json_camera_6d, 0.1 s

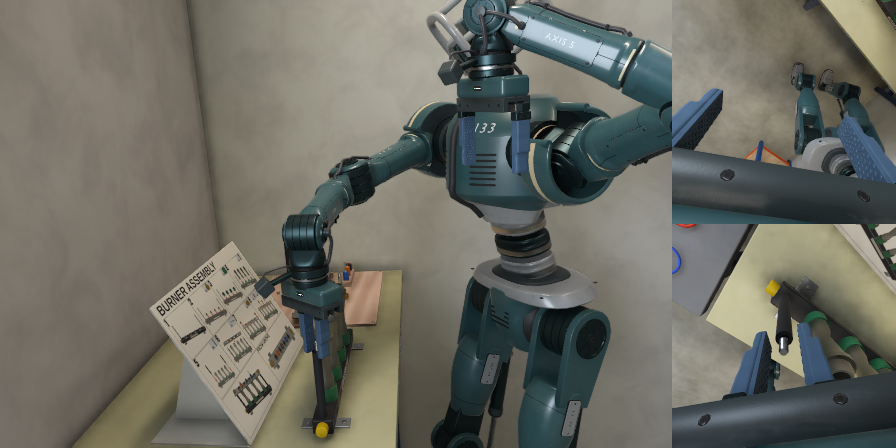R -34 216 1060, 8 97 23, -68 -12 72, 27. L 232 -94 897, 8 97 23, -39 -18 90, 110. Base. Camera 615, -8 -97 -24
{"right": {"position": [-0.034, 0.216, 1.060], "rotation": [-0.729, 0.218, -0.649, -0.679, -0.116, 0.725], "gripper": 0.027}, "left": {"position": [0.232, -0.094, 0.897], "rotation": [-0.917, 0.162, -0.364, -0.390, -0.183, 0.902], "gripper": 0.110}, "base": [0.000, 0.000, 0.000]}

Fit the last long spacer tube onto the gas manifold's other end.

{"right": {"position": [-0.039, 0.179, 1.059], "rotation": [-0.729, 0.219, -0.648, -0.679, -0.116, 0.725], "gripper": 0.032}, "left": {"position": [0.232, -0.094, 0.897], "rotation": [-0.917, 0.162, -0.364, -0.390, -0.183, 0.902], "gripper": 0.110}, "base": [0.000, 0.000, 0.000]}
